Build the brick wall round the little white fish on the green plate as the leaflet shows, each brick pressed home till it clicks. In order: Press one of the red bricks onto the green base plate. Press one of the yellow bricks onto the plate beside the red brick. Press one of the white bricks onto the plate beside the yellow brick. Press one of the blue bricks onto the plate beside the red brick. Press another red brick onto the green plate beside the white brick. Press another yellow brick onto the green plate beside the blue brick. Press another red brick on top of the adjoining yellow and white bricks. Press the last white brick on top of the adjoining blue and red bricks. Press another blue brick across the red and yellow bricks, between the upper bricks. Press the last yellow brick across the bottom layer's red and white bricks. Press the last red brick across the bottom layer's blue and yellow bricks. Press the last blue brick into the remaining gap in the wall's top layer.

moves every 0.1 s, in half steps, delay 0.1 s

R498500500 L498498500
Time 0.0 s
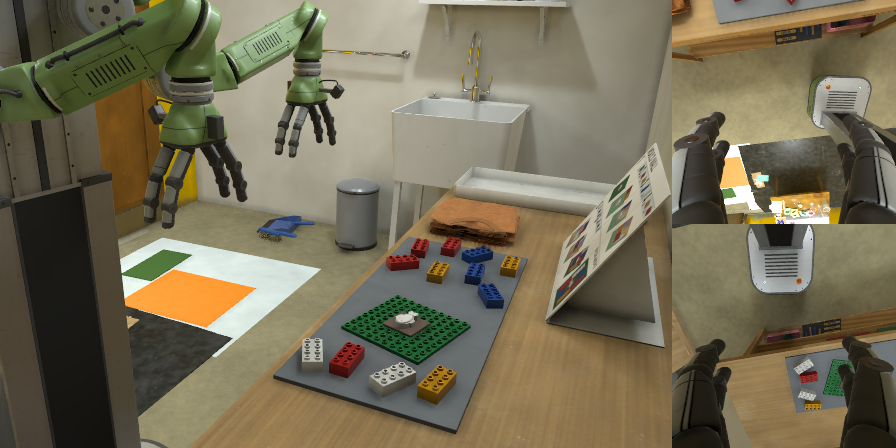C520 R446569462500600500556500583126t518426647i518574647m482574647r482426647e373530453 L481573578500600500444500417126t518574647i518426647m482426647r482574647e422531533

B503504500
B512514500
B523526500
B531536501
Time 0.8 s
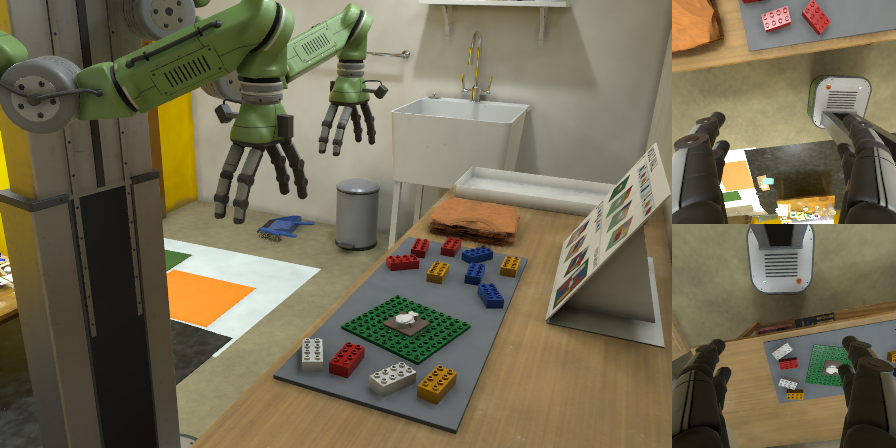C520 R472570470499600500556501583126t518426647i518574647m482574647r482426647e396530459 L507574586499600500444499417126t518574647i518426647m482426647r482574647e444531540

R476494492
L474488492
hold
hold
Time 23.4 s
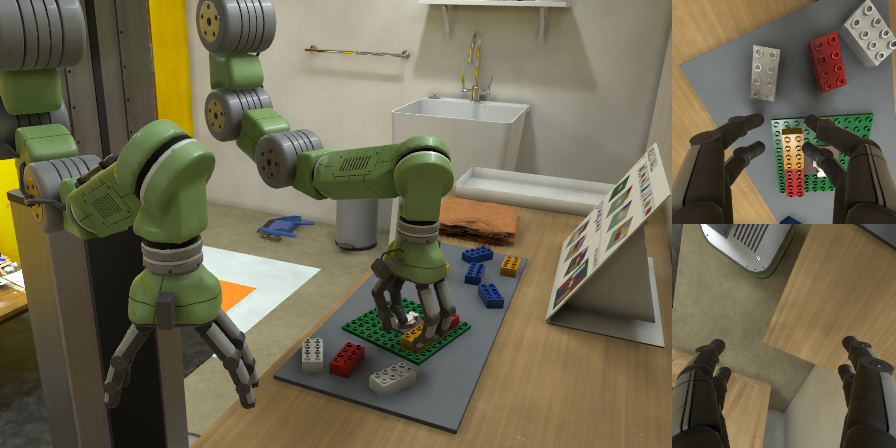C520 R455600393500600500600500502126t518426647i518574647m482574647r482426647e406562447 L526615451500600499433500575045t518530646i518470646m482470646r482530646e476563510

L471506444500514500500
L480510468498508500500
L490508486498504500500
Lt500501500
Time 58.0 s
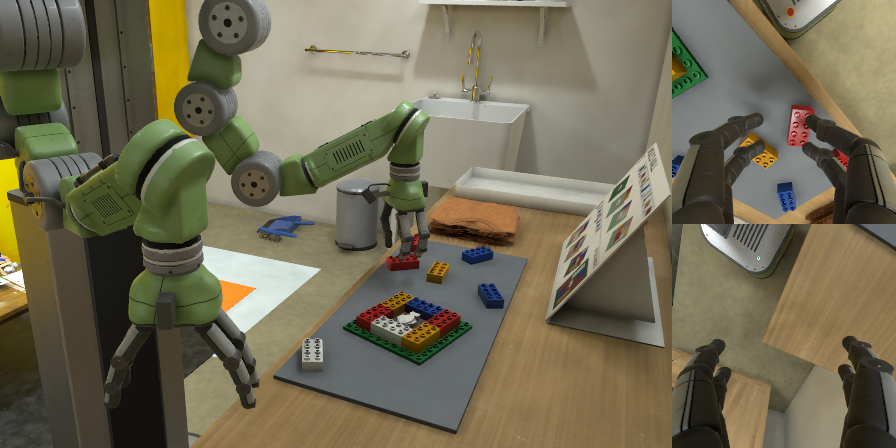C520 R455600393500600500600500502126t518426647i518574647m482574647r482426647e406561447 L533616538503600503468498595046t518531646i518469646m482470647r482530647e459581541

L502508520498508502500
hold
hold
L498498500500500500500
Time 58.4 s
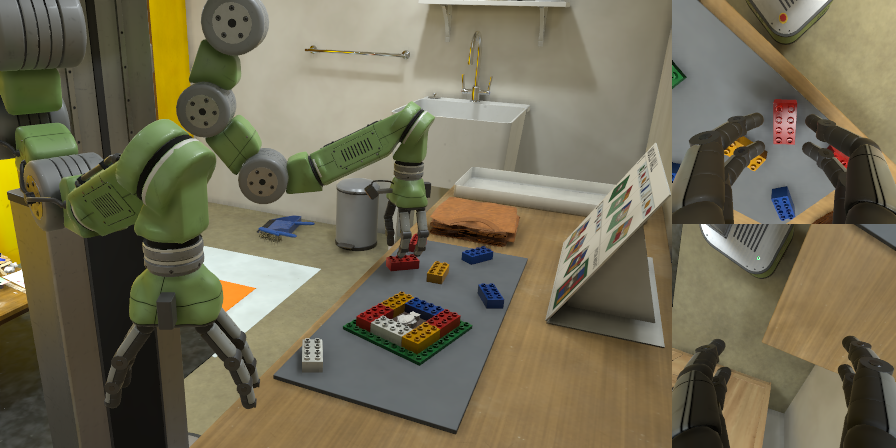C520 R455600393500600500600500502126t518426647i518574647m482574647r482426647e406561447 L534617543500600500474500597046t518531646i518469646m482470647r482531647e461581542

hold
L498500500
L498502500t500498500i500502500m500503500r500497500
L498518502t500495500i500505500m500505500r500495500
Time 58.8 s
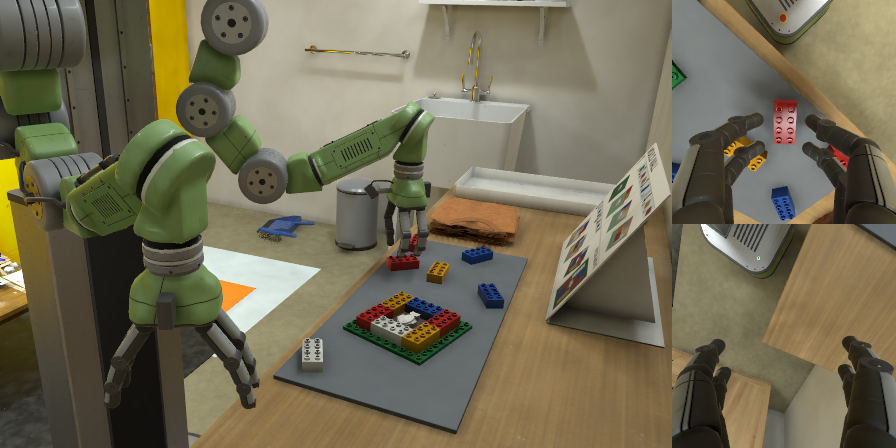C520 R455600393500600500600500502126t518426647i518574647m482574647r482426647e406561447 L534617543500600500475500597046t518531646i518469646m482470647r482531647e461581542

L498532504m500505500r500495500e494510500
L498536504t500496500i500505500m500505500r500495500
L498526502t500496500i500505500m500505500r500495500
L498514502t500496500i500505500m500505500r500495500
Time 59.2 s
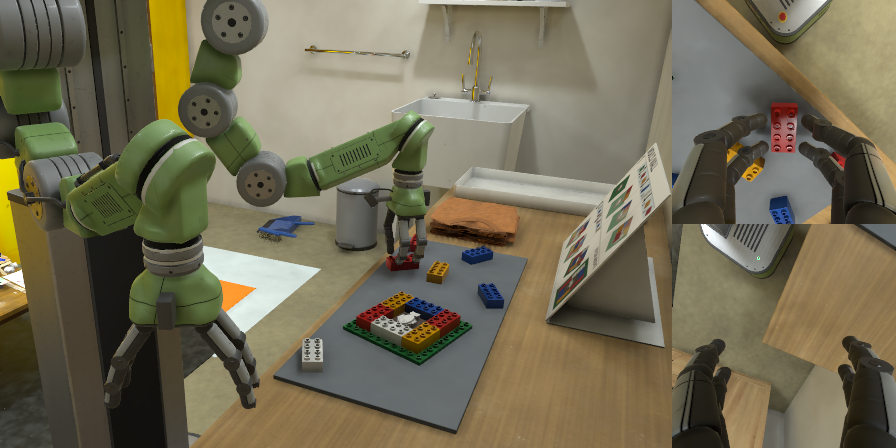C520 R455600393500600500600500502126t518426647i518574647m482574647r482426647e406561447 L534623543500600500475500597036t518526646i518474646m482475647r482525646e460582542

Lt500496500i500505500m500505500r500495500
Lt500496500i500500501m500501500r500501500
L498500500t500496499i500507498m500508497r500492498
Lt500486494i500522491m500523490r500477491
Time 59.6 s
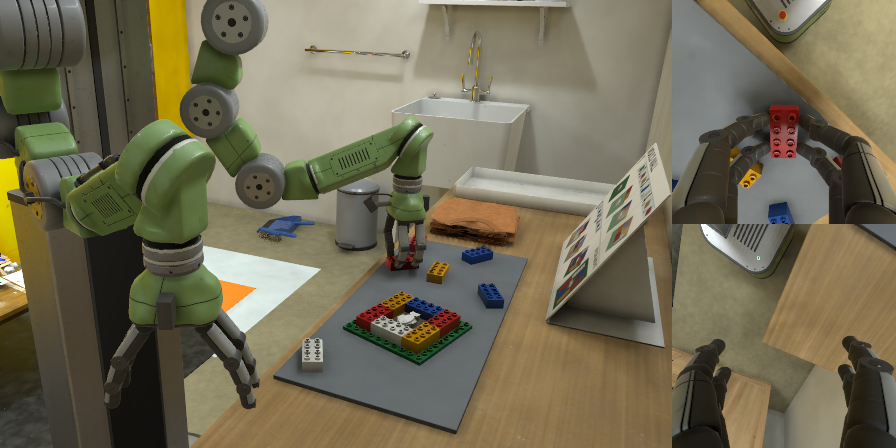C520 R455600393500600500600500502126t518426647i518574647m482574647r482426647e406561447 L534624543500600500474500597029t518522647i518477647m482477647r482523647e460583542

L498498500t500477489i500535482m500536482r500465482
L500486500t500474488i500537481m500538480r500462480
L500470498
L498452486500508500500
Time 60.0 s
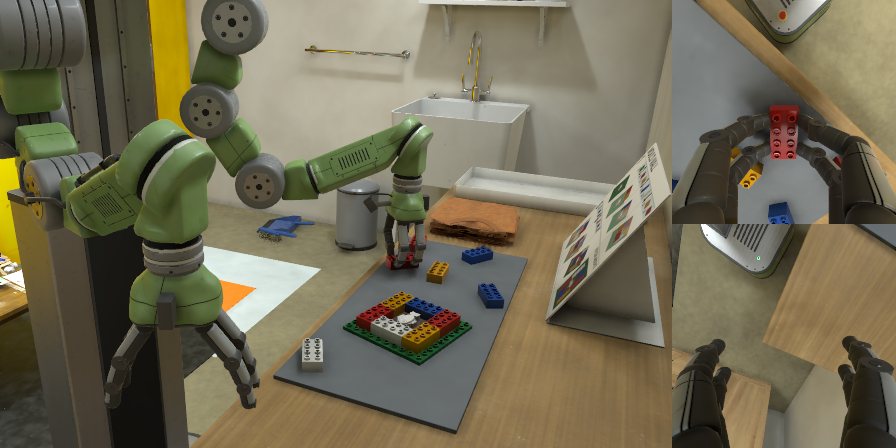C520 R456600393500600500600500502126t518426647i518574647m482574647r482426647e406561447 L534624543500600500474500597025t518520646i518479646m482480646r482521646e460583542

L494442468500518500500m500537481
L493446438500528500500
L491458412500534500500
L491472398500538502500
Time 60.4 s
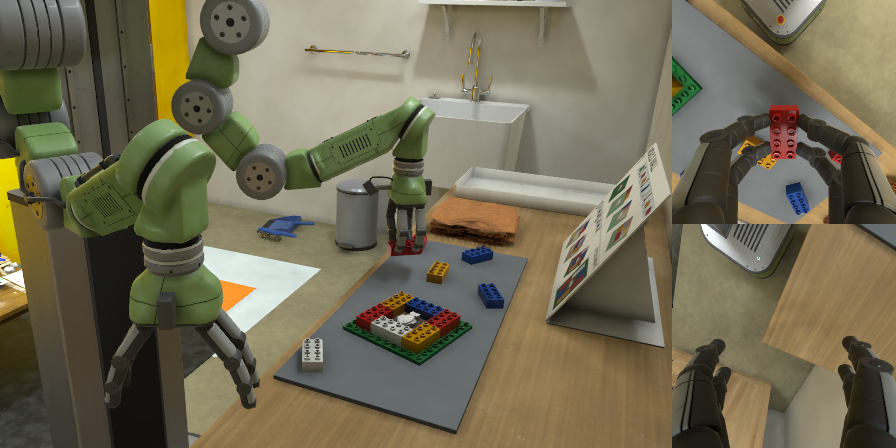C520 R455600393500600500600500502126t518426647i518574647m482574647r482426647e406561447 L533612534500600500489500599025t518520646i518479646m482480646r482521646e461576540

L491482394500538502500
L491490392498538500500
L489494392498536500500
L489496392498536500500
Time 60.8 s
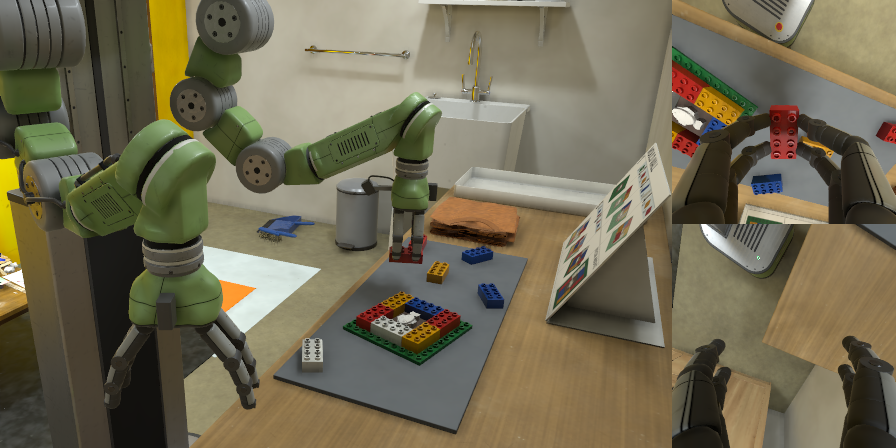C520 R455600393500600500600500502126t518426647i518574647m482574647r482426647e406561447 L531609515500600501512499599025t518520646i518479646m482480646r482521646e463574537

L491498392498538500500
L491500390498538500500
L491500390498536500500
L491500392498536500500
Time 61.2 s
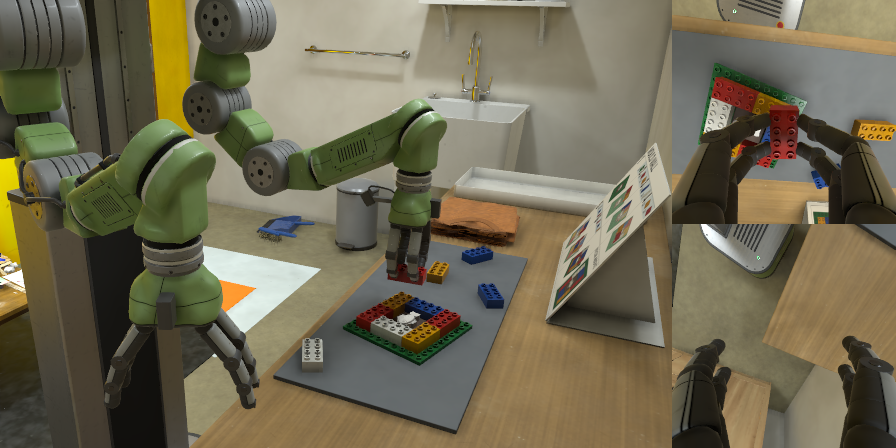C520 R455600393500600500600500502126t518426647i518574647m482574647r482426647e406561447 L530609492500600501538499592025t518520646i518479646m482480646r482521646e468573530

L491500396496536500500
L493504410496532500500
L493510430498526500500
L496516458498518498500
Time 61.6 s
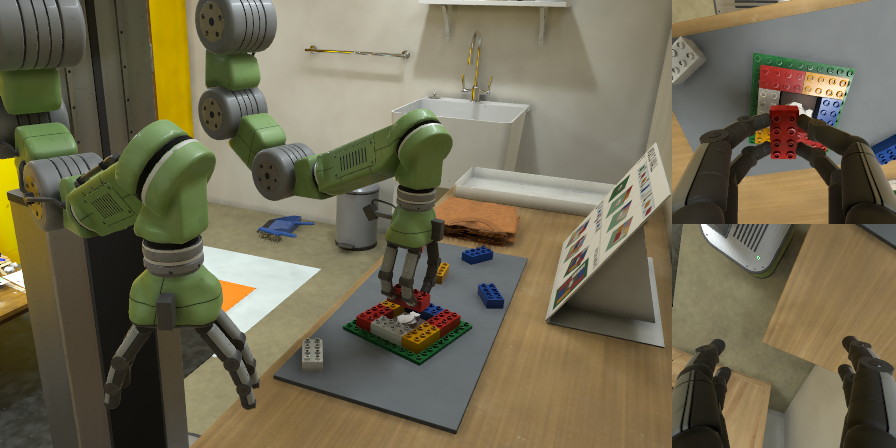C520 R455600393500600500600500502126t518426647i518574647m482574647r482426647e406561447 L528610471500600501560500580025t518520646i518479646m482480646r482521646e474572519

L498516480498510498500
L500510494498504500500
Le492462508
hold
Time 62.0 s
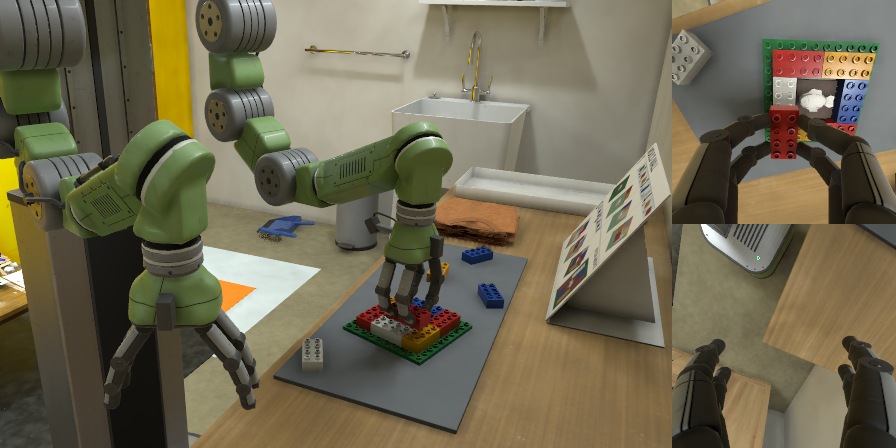C520 R455600393500600500600500502126t518426647i518574647m482574647r482426647e406561447 L527613464500600501567500574025t518520646i518479646m482480646r482521646e475573516

hold
L498500502498502498500
L498504500
L496512500
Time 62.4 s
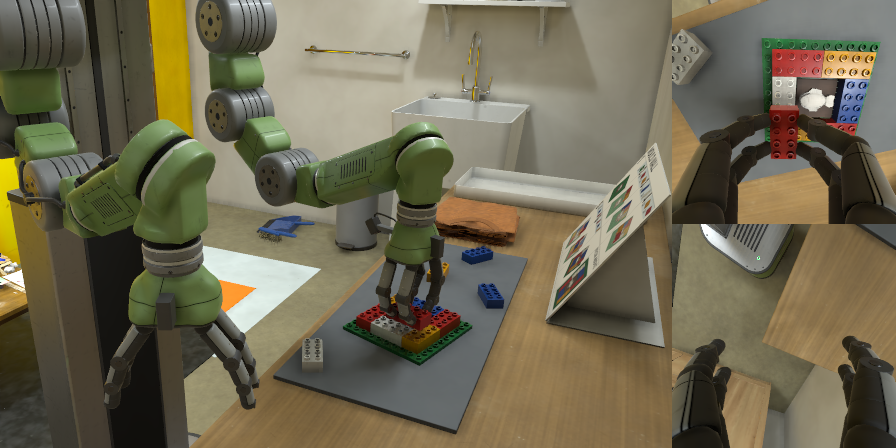C520 R455600393500600500600500502126t518426647i518574647m482574647r482426647e406561447 L527613465500600500567500574025t518520646i518479646m482480646r482521646e475574516

L498520502
L500520502500502500500
L500520502
L498520502
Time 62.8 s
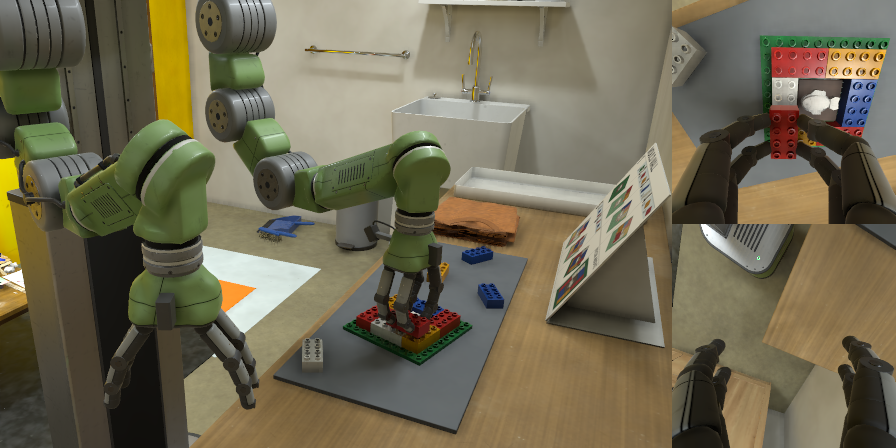C520 R455600393500600500600500502126t518426647i518574647m482574647r482426647e406561447 L527616464500600500568500573025t518520646i518479646m482480646r482521646e474576517

L496522504
L494530506
L494536508
L494534508
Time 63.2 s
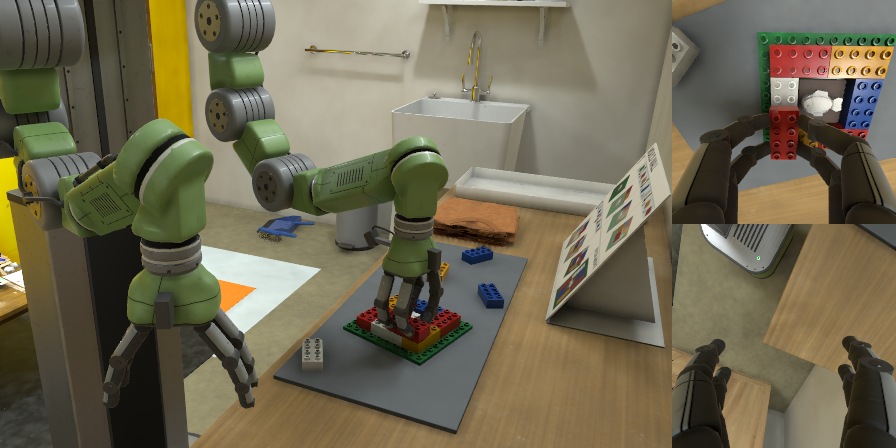C520 R455600393500600500600500502126t518426647i518574647m482574647r482426647e406561447 L527619464501600499568500573025t518520645i518479645m482480646r482520646e474577517

hold
hold
L494522506t500481492i500528488m500529487r500472487
L496514504t500494498i500510497m500511497r500490497
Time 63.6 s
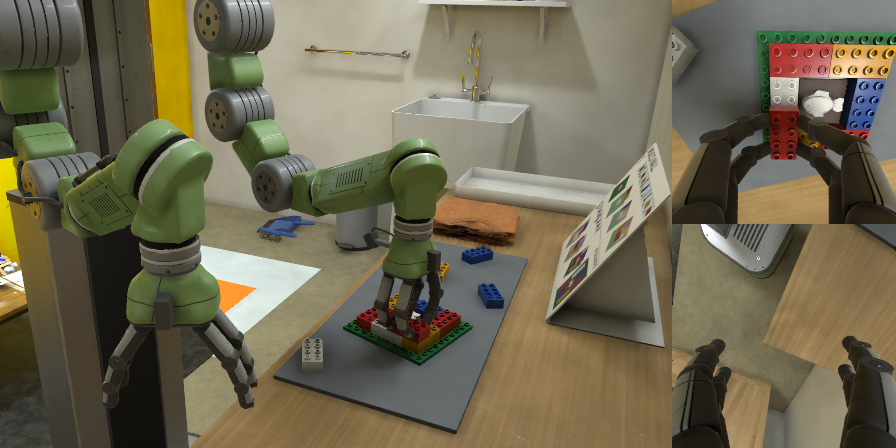C520 R455600393500600500600500502126t518426647i518574647m482574647r482426647e406561447 L527619464502600499568500573025t518520645i518479645m482480646r482520645e474577517

L498506504t500501500i500500501m500500501r500500501
L498498504t500501500i500499500m500499500r500501500
L498486504t500501500i500499500m500499500r500501500
L494472502500502500500t500502500i500499500m500499500r500501500
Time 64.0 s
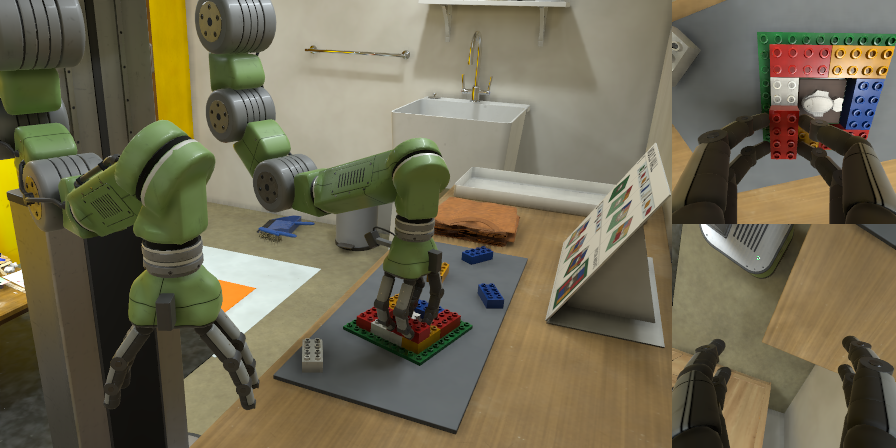C520 R455600393500600500600500502126t518426647i518574647m482574647r482426647e406561447 L527618464500600500568500573029t518522645i518477646m482478647r482523646e474577517

L476462496500512500500t500505500i500495500m500494500r500505500
L452460487500528500500t500507501i500493500m500492500r500507500
L422472477500544500500
L400486469500554500500r500504500
